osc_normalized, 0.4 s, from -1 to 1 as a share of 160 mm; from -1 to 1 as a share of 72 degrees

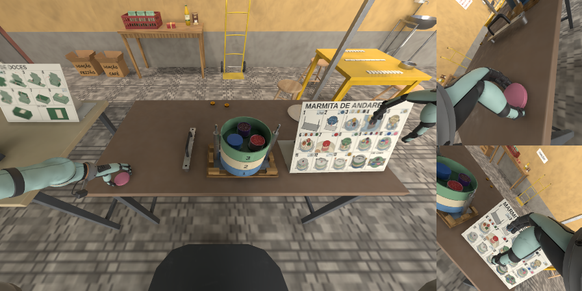R 398 -416 336, 0 1 -100, 99 17 0, 64, tips 13 1 104, 18 78 105, 4 77 105. L 426 409 12, 1 0 -100, -77 64 -1, 55, tips 12 -5 104, 18 -72 105, 3 -73 105. Base. Head 0 43. Camera 141 -1 576, 64 0 -77, 0 -100 0

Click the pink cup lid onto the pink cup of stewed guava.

[0.000, 0.000, 0.000, 0.000, 0.000, 0.000, -0.58, 0.000, 0.000, 0.000, 0.000, 0.000, 0.000, 0.000, 0.000, 0.000, 0.004, 0.001, 0.024, 0.000, 0.000, 0.000, 0.04, 0.001, -0.006, 0.000, 0.001, 0.012, 0.000, 0.000, 0.006, 0.001, 0.000, 0.000, 0.000, 0.000, 0.000]
